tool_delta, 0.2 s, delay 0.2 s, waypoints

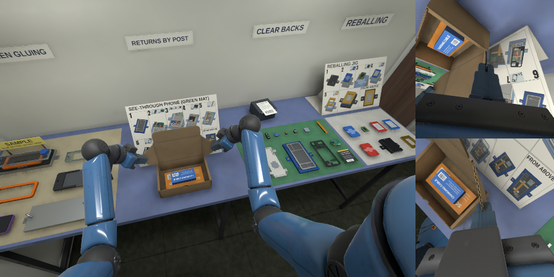R 30 672 549, -53 82 22, 39 0 92, 2. L -267 673 481, 38 82 43, -75 0 66, 2. Base. Camera 830, 0 75 66, 100 0 0

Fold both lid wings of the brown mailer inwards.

R507469505467501546501 L493468505466499453501 B500500500
